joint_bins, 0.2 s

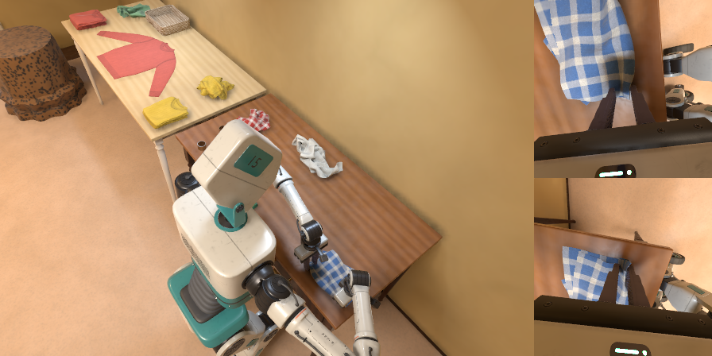R joints 68 84 -84 129 -102 73 136, 341 -328 797, 8 8 -99, -100 0 -8, 16. L joints 87 -10 -101 90 -98 77 9, 342 -141 801, 9 -7 -99, -99 5 -9, 31. Torso joints 306. Base. Camera -229 -516 2118, 41 49 -77, 79 -61 3

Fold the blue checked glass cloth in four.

128 128 128 128 128 128 128 38 128 128 127 128 128 128 128 61 128 128 128 128
